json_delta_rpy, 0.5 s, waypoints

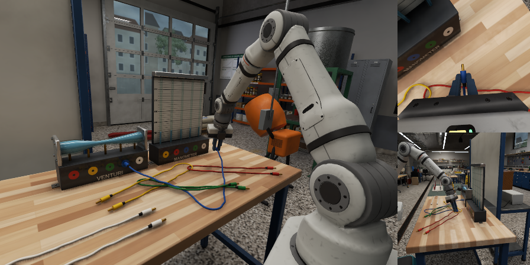R 567 -349 931, 22 -21 -95, -67 -74 0, 12. Camera 93 450 1237, 57 -78 -25, -80 -60 6

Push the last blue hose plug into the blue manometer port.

{"arm": {"position": {"x": 58.3, "y": 67.6, "z": -1.6}, "rotation": {"roll": -3.5, "pitch": 1.3, "yaw": 26.8}, "grip": 0.00}}
